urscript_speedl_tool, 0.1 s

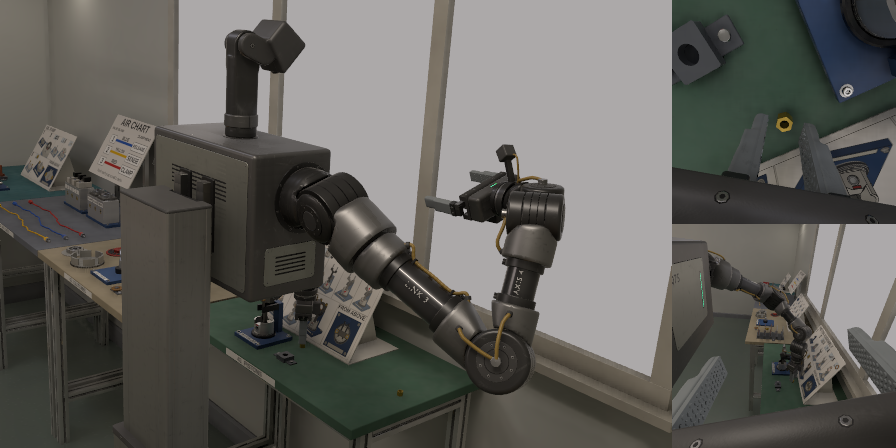R 242 302 1403, -57 7 82, 76 -33 56, 110. L -42 888 2006, 0 100 0, 1 0 100, 30. Base. Camera 920, 2 26 96, 100 -6 0

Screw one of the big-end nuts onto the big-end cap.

speedl(in_tool([0.000, 0.000, 0.000, 0.00, 0.00, 0.00]), a=5) # right
rq_move(0) # right
speedl(in_tool([0.000, -0.004, 0.039, 0.00, 0.00, 0.00]), a=5) # left
rq_move(186) # left
set_base([0.000, 0.000, 0.00])
